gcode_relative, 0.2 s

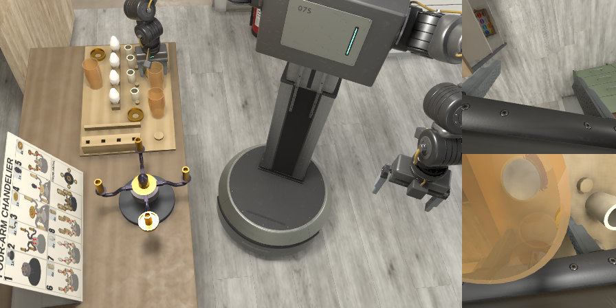R 61 -563 23, 0 0 -100, 51 -86 0, 75. L 506 291 444, 0 0 -100, 0 100 0, 110. Base. Camera 1109 33 1369, -52 -13 -85, -34 94 6

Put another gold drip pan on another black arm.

T1 G91 G1 X0.2 Y0.2 Z-0.4 A0.0 B0.0 C0.0 S51.8
